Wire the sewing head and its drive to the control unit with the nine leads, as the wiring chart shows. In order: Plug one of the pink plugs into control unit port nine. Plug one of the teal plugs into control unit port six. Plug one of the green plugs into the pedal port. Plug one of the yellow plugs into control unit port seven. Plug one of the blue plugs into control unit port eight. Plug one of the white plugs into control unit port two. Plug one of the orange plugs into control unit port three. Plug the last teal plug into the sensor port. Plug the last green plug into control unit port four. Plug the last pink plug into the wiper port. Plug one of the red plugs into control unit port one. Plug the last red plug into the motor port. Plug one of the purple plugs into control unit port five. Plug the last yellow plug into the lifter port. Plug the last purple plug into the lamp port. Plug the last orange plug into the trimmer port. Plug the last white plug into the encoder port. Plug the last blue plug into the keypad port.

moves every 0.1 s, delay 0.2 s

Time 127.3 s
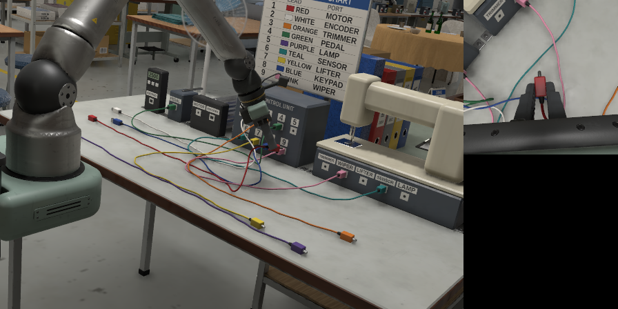C519 R539613623550587506512500401015e448503590

R478492548500483500500
R478492548501482500500
R478493548501482500500e503498496
R478492548500483500500
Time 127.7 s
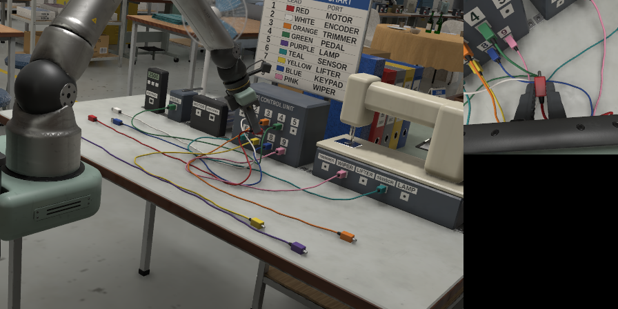C519 R527609646546586521541500409015e446501590

R477493548500483501500
R478495547500483501500
R483499548500482500500
R487505548500483500500
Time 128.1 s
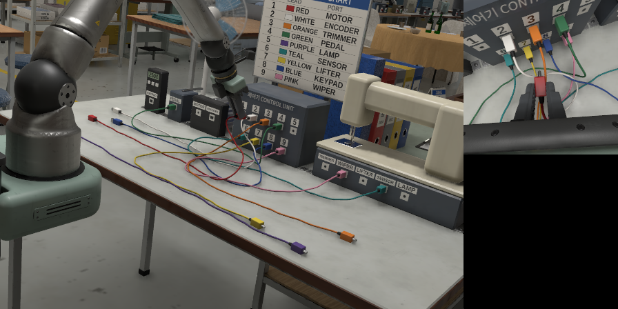C519 R516606667538587531564500423015e447502591

R498514538501488500500
R507519526501492500500
R507514513
hold
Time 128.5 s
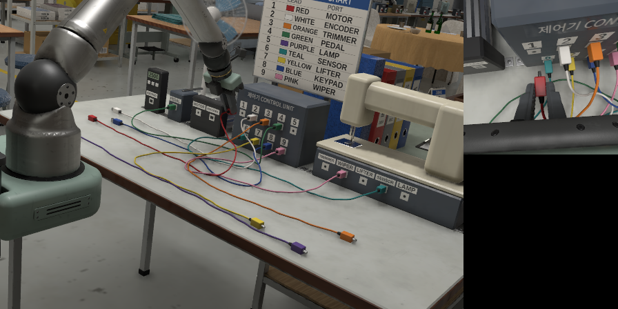C519 R515612682533587537576500435015e455511596

hold
R500500500500499500500
hold
hold
